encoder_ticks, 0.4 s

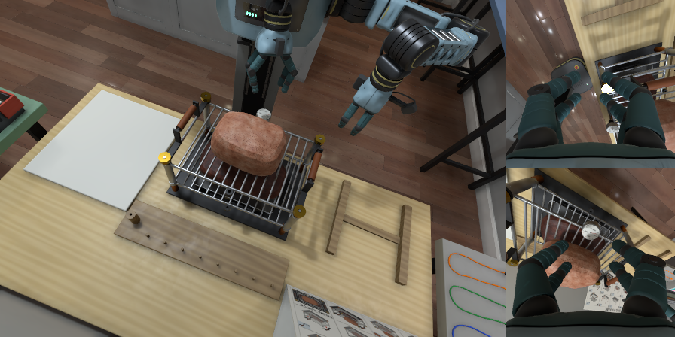R joints 129 15 -101 120 106 -70 -6, 343 36 293, 28 8 -96, -30 95 -1, 59, tips 19 -38 131, 19 37 131, -19 38 131, -19 -38 131. L joints 88 70 -72 121 -82 104 24, 394 268 272, 0 0 -100, 88 -48 0, 28, tips 18 22 131, 19 -22 131, -19 -23 132, -19 22 131. Torso joints 703. Base. Camera 858 11 744, -50 4 -87, -15 98 13
3520,2217,896,3412,3255,1248,1979,59,19,-38,131,19,37,131,-19,38,131,-19,-38,131,3054,2842,1224,3430,1117,3230,2323,28,18,22,131,19,-22,131,-19,-23,132,-19,22,131,703,0,0,2048

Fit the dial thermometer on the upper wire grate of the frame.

done
